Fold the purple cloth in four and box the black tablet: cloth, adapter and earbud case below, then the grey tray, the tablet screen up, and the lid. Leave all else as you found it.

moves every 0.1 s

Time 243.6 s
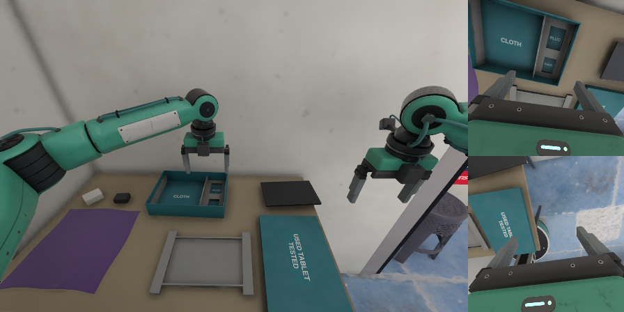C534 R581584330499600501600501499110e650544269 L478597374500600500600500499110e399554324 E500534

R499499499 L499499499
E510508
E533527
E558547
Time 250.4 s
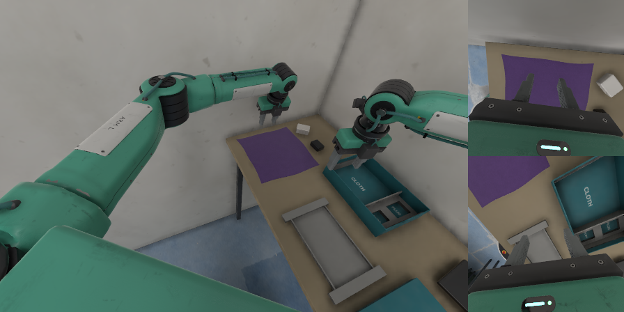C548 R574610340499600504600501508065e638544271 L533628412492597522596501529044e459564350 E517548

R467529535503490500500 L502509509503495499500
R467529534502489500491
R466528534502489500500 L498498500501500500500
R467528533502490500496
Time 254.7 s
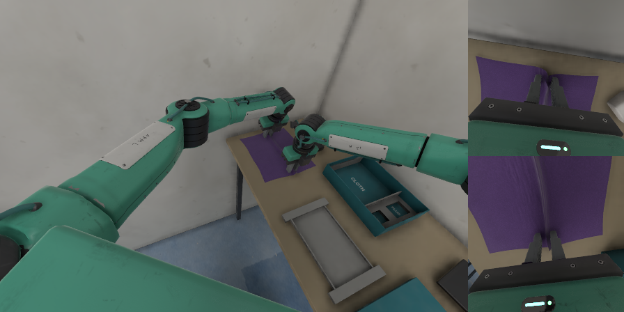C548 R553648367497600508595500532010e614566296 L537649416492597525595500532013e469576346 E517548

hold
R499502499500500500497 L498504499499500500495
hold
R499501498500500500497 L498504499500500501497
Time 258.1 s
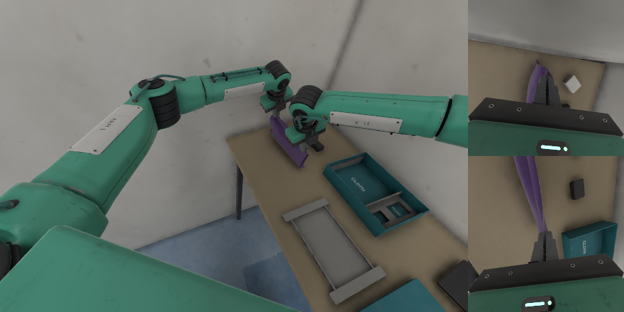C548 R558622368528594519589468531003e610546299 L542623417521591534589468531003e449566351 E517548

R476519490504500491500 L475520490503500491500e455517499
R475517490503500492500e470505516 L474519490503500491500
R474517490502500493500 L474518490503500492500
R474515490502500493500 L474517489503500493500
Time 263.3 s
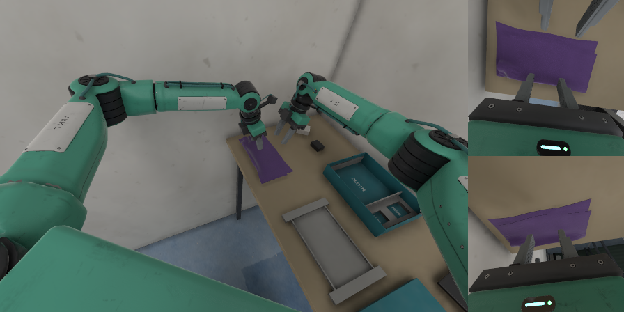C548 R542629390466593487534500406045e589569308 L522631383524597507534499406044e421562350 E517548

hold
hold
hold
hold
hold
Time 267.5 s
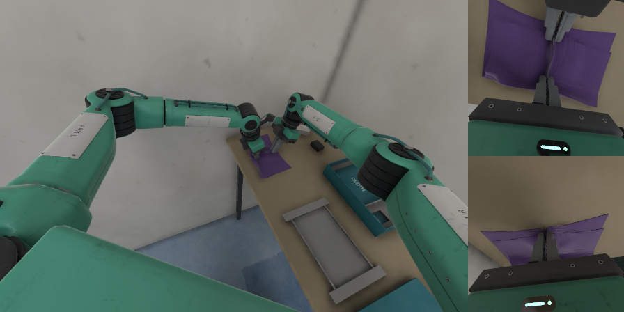C548 R539647392466593486537500407004e578579310 L522649383522597510538501407002e423571350 E517548

R501502498500500500497
L500502499500500500504
hold
R501502498500500500504
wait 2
R501493498 L500493499
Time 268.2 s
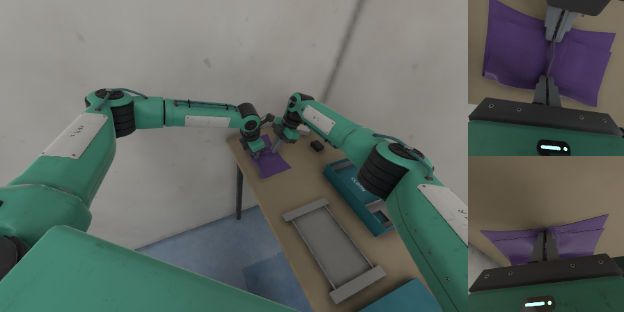C548 R539647392465593486537500407004e579579310 L522648383523597510538500407002e423571350 E517548

R501482498 L500482499
R501469498 L500469499
R500460497 L500461498e499482502
R500457498 L500456498e499478502
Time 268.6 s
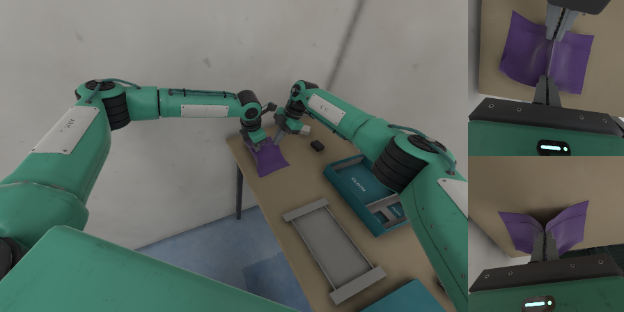C548 R538633391466593486537500407003e584573309 L521635383523597510538501407002e421565350 E517548

R500457498 L500457499e501478502
R501457499 L500458499
R501457499 L501458499
R500458498 L501458499
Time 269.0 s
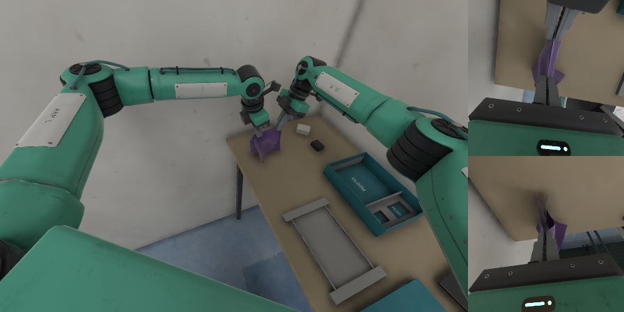C548 R539615391465593486537500407003e587564309 L522617383523597510538500407002e420556350 E517548

R500461498 L500460499
R500468498 L500468498
R500477499 L500477499
R500488499 L501488499
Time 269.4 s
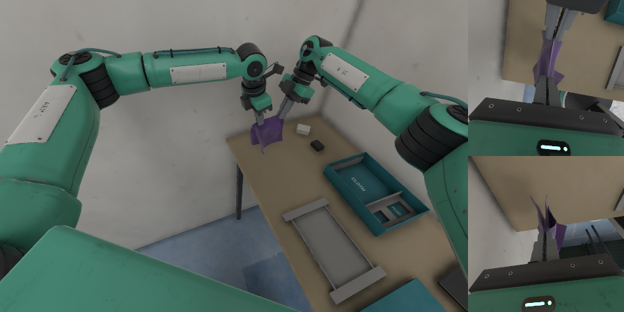C548 R538603391465593486538500407003e587557310 L521604383522597510538501407002e420550350 E517548

L501495499
R501499498
hold
hold
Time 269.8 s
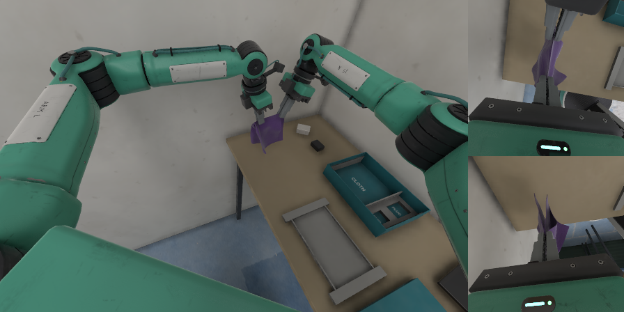C548 R539603391465593486538500407003e587556310 L522604383522597510538500407002e420550350 E517548

R500499498
hold
R499499497
hold
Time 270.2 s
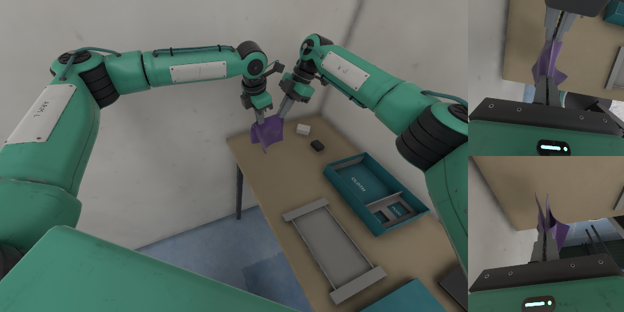C548 R538603391465593486538500407003e587556310 L522604383522597510538500407002e420550350 E517548

hold
hold
hold
B500500499
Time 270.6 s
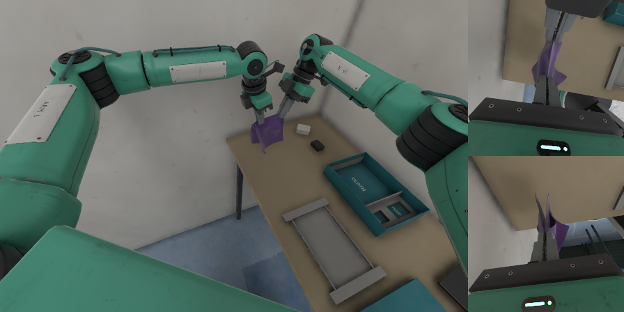C548 R538603391465593486538500407003e587556310 L521604383522597510538500407002e420550350 E517548

B499501492
B496502481
B494503468
B492504457
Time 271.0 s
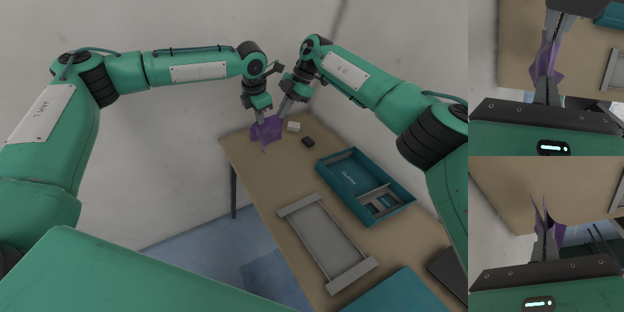C548 R538603391466593486538500407003e586556311 L522604383523597510538500407002e418550349 E517548

B490505447
B489505439
B488506432
B487507426
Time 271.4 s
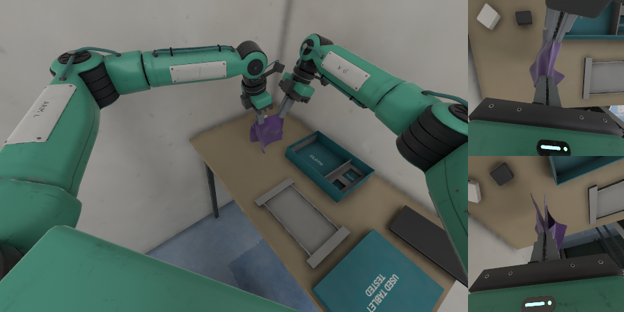C548 R538603391465593486538500407003e585556313 L521604383522597510538500407002e416550348 E517548

B486508423
L500499498 B486508422
B486507423
B487507426
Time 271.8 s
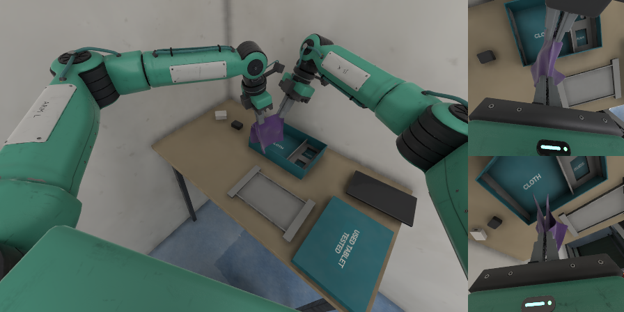C548 R538603391465593486538500407003e585556313 L521604383522597510538500407002e416550348 E517548

B488506432
B489506439
B490505447
B492504457
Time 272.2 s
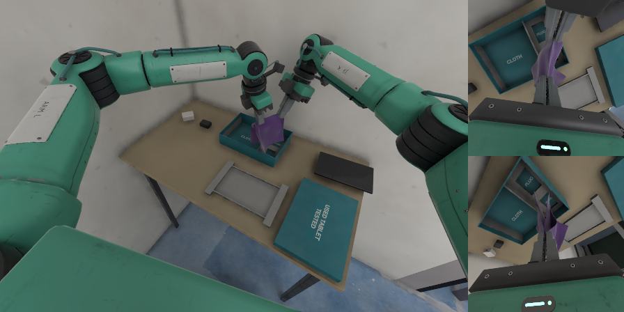C548 R538603391465593486538500407003e586556312 L521604383522597510538501407002e418550349 E517548

B494503468
B497502481
B499500492
hold
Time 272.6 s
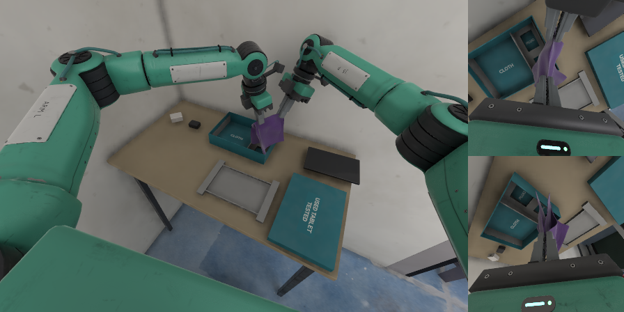C548 R538603391465593486538500407003e587556310 L522604383522597510538500407002e420550350 E517548

hold
hold
hold
hold
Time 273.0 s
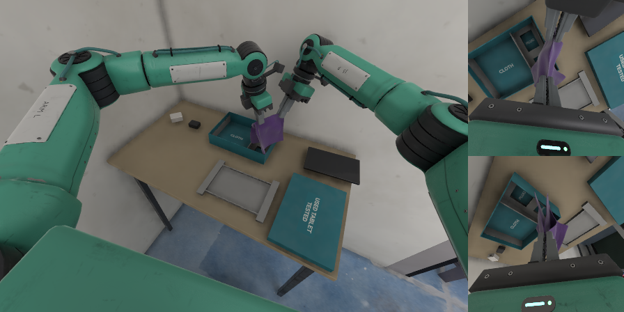C548 R538603391466593486538500407003e587556310 L521604383522597510538500407002e420550350 E517548

hold
hold
R498499502502503500500 L498499505502503500500
R496498507505507500500 L495499511504507500500
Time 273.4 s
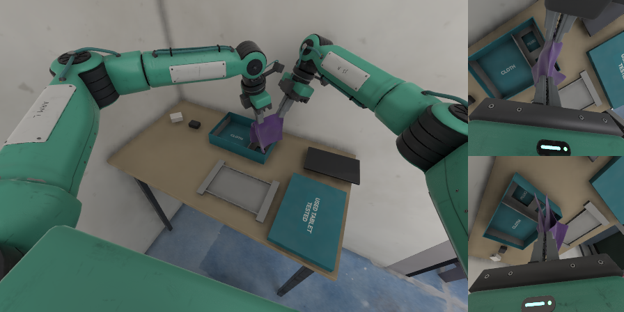C548 R537603392465593489535502406003e587556310 L521604385523597511535502406002e419550350 E517548

R495497512507510500500 L491499519507510500500
R493497515509513500500 L490500525509512499500
R492497517510514500500 L489499528510514499500
R491497518510515499500 L489499528510515500500
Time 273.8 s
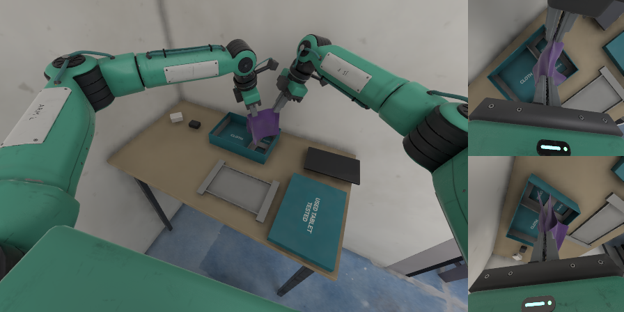C548 R535602399465593507516514402003e590556309 L516604396527595518517514402002e416552349 E517548

R491497518510515499500 L489498529510515500500
R490498518511515500500 L490499529510515499500e496502499
R490498518511515500500 L490499529510515499500e496504499
R490498518510515500500 L490498529511514500500e498507500
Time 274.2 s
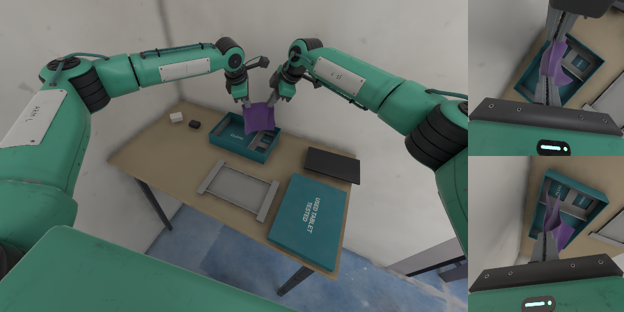C548 R530601408470591529494528404003e590555309 L512604409532591525495528404002e413553348 E517548

R490498519510514500500 L491498530511514500500e500506500
R490499519510514499500 L491497530510515499500
R490499520510515499500 L492497531510515499500
R490497521511515499500 L493496531510515499500
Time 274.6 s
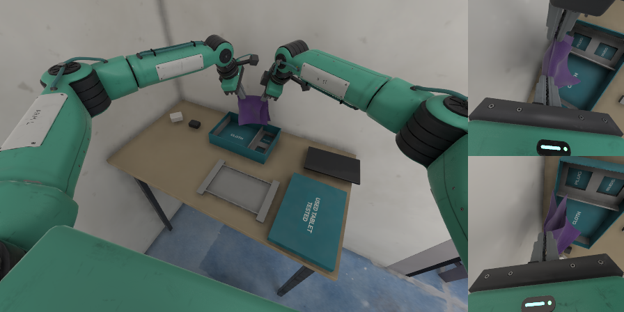C548 R526601417479586547475541413003e585553310 L508603423539587530475542413002e412555348 E517548

R490499521510515500500 L494498530510514500500
R492499520510514500500 L495497529510513500500
R494499516508511499500 L496497524508511500500
R496498511506507499500 L498498516506508500500
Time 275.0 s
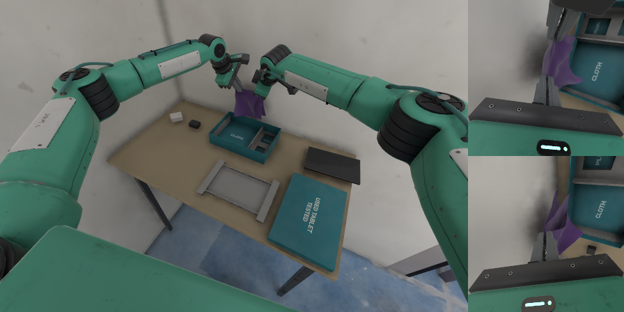C548 R522601426490580560460552424003e577552312 L506603435545583533460552424002e415559349 E517548

R498498505503504500500 L500498508
hold
hold
L500498498
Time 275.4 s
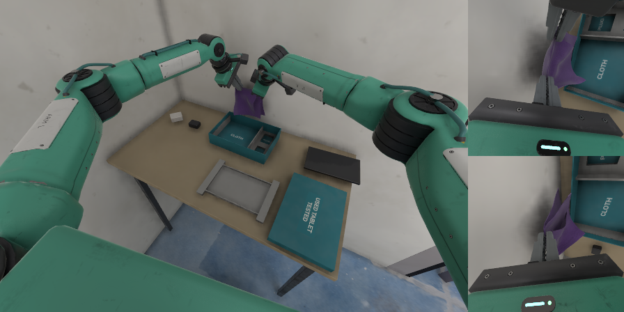C548 R522601427491579561458553426003e574552312 L506603436546582534459553426002e416559349 E517548

hold
hold
R501499498
R502499498
hold
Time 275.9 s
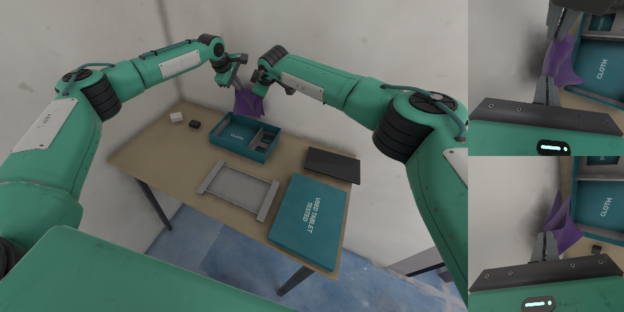C548 R522601427491579561458553426003e575552312 L506603436546582534459553426002e416559349 E517548

hold
hold
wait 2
R497498489498500502500 L497499489498501501500
R493498478495501504500 L493498479495501503500e495494500
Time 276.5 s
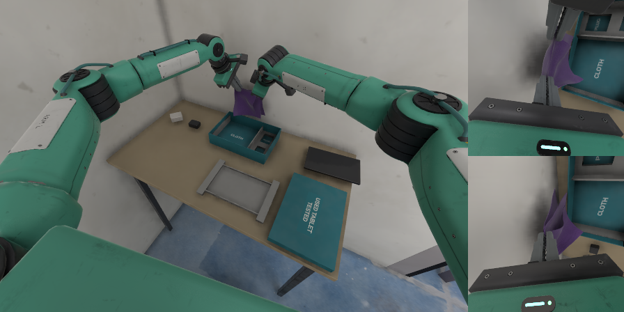C548 R521601424490580560457551425003e576552312 L505603434545583532458551425002e415559349 E517548

R490498468492502505500 L489497468492502505500
R487498460489502506500 L487497460489502507500
R486499457488502507500 L485500457488502508500
R485498457487502508500 L485499457487502508500
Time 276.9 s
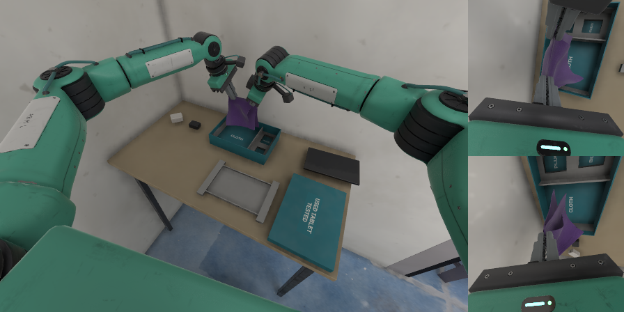C548 R515602408484587547451535420003e583551311 L499604418537591518452535420002e408557347 E517548

R485499456487502508500 L485499456487502508500
R485499456487502508500 L485499456487502508500
R485499456487502508500 L485499456487503508500
R485498456487502508500e505504500 L485498456487503508500e492490497
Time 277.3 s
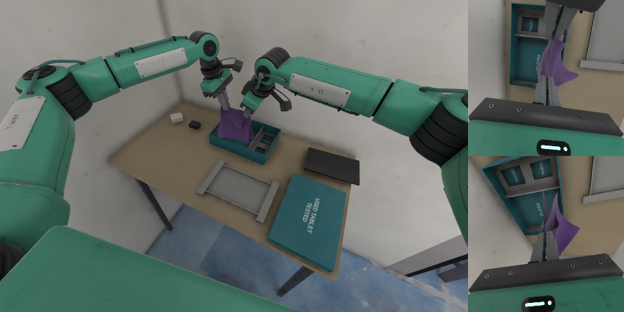C548 R508602390474591531446513417003e590551309 L492603400527596499446514417002e402555345 E517548

R485499456488501508500 L485499456487502508500e493490497
R485499456488501508500 L485498456487502508500e492495496
R485498457488502508500 L486498457488502507500e493499497
R486499459488502507500 L486500460488502507500e494499497
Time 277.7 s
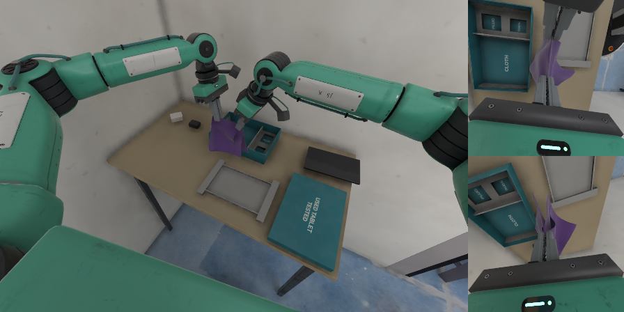C548 R501601372465592516443493418003e595552307 L485603382516597482444494418002e397552343 E517548

R489499467490501506500 L489499467490502506500
R492500476493501504500 L492499476493501505500
R496498488 L496499487496501503500
R499499495499500501500
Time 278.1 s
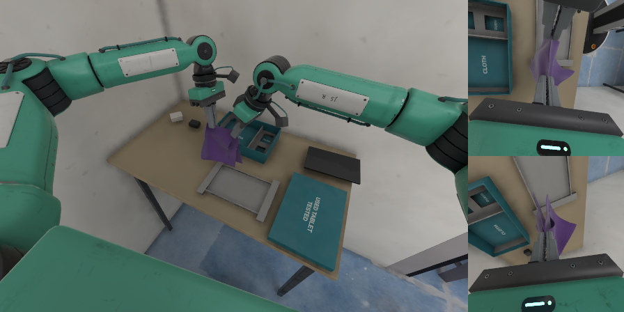C548 R498600364460591509443483420003e597553306 L482602374510596473443483420002e395550342 E517548

hold
hold
hold
hold
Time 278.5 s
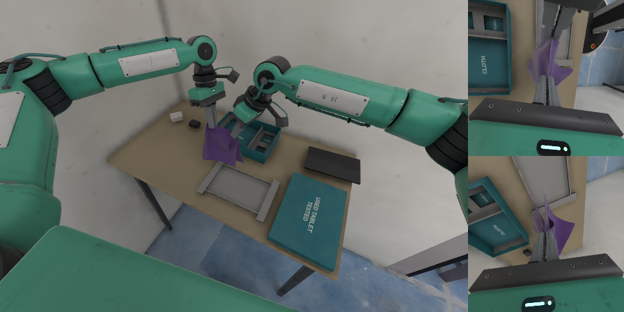C548 R498600364460591509443483420003e597554306 L482602374510596473443483420002e396550342 E517548

L501498498
hold
hold
L501499498
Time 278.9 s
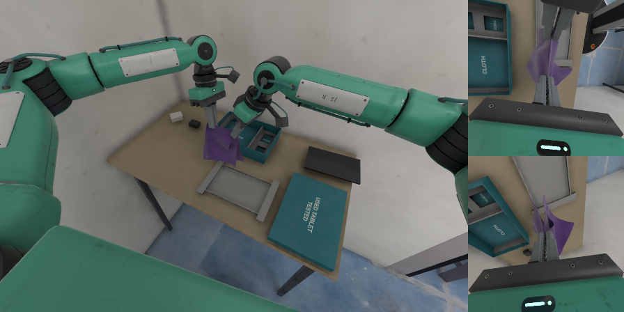C548 R498600364460591509443483420003e597554306 L482602374510596473443483420002e396550342 E517548

hold
hold
hold
B502499502
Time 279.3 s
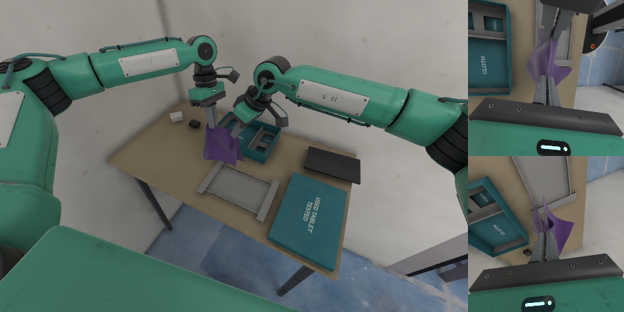C548 R498600364460591509443483420003e597554306 L482602374510596473443483420002e396550342 E517548

B510495511
B522489523
B530484532
B530484532
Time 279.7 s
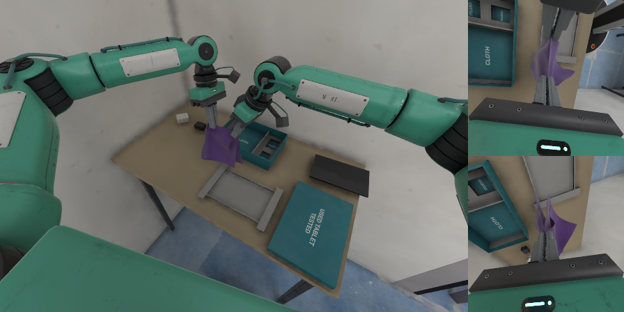C548 R498601364460591509443482420003e597554304 L483602374510596473443483420002e396550342 E517548

B522488524
hold
hold
hold
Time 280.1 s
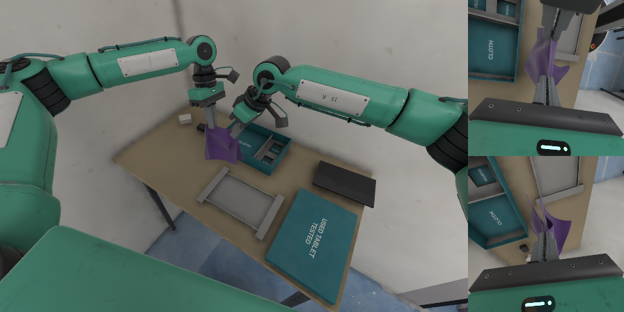C548 R498600363460591509443483420003e597553306 L482602373510596473443483420002e395550342 E517548

R501499499
hold
hold
L501499499
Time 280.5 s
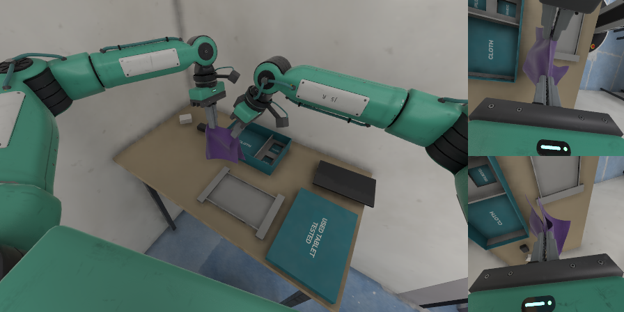C548 R498601364460591508443482420003e597554306 L482602374510596473443483420002e396550342 E517548

hold
hold
hold
hold
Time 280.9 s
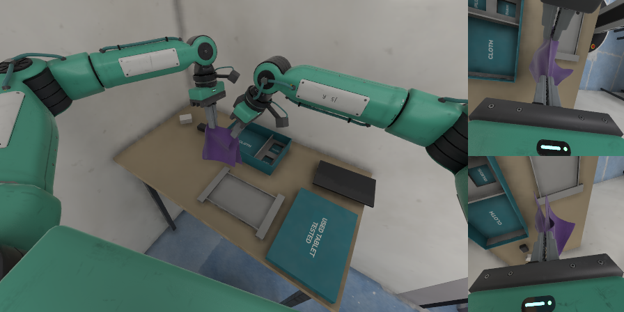C548 R498600364460591509443483420003e597554306 L482602374510596473443483420002e396550342 E517548

hold
hold
hold
hold
